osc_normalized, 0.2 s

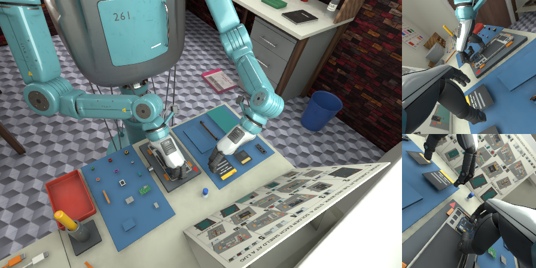R 459 -79 19, 0 -2 -100, 100 1 0, 17, tips 17 24 106, 17 68 108, 6 43 69. L 524 65 51, 1 0 -100, -9 100 0, 81, tips 15 1 124, 21 -94 125, 4 -94 125. Base. Camera 761 -257 641, -47 42 -77, 58 81 9

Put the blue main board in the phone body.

[-0.006, -0.001, -0.006, -0.044, 0.003, 0.000, 0.71, 0.000, 0.000, 0.000, 0.000, 0.000, 0.000, 0.000, 0.000, 0.000, 0.000, 0.000, 0.000, 0.000, 0.000, 0.000, -0.68, 0.000, 0.000, 0.000, 0.000, 0.000, 0.000, 0.000, 0.000, 0.000, 0.000, 0.000, 0.000]
